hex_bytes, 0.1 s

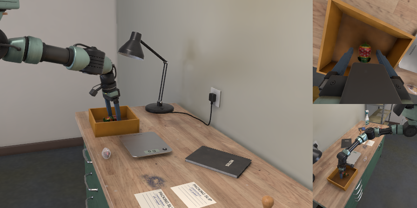R -181 461 1291, 14 99 10, 59 0 -81, 72. Camera 505, 1 29 96, 100 -2 0

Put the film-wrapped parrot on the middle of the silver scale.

7F084F7238108007C718F
